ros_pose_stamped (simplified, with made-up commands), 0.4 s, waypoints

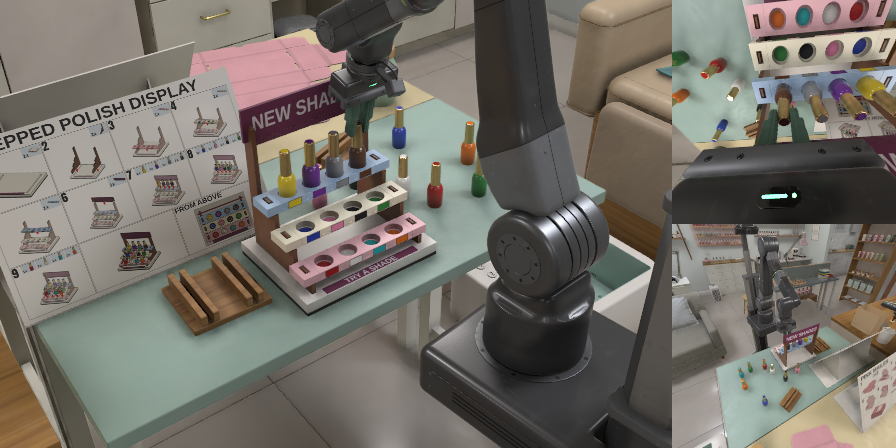R 526 -90 223, 22 -2 -98, 11 99 0, 17. Base. Camera -408 765 921, 62 -53 -58, -67 -74 -3
pose: {position: {x: 0.5258, y: -0.0897, z: 0.2230}, orientation: {x: 0.057, y: 0.992, z: -0.006, w: 0.111}}
gripper: {position: 0.0171}
base: {forward: 0.0000, left: 0.0000, turn_left: 0.000}

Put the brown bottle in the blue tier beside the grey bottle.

pose: {position: {x: 0.5259, y: -0.0898, z: 0.2220}, orientation: {x: 0.057, y: 0.992, z: -0.008, w: 0.111}}
gripper: {position: 0.0331}
base: {forward: -0.0001, left: -0.0001, turn_left: 0.000}
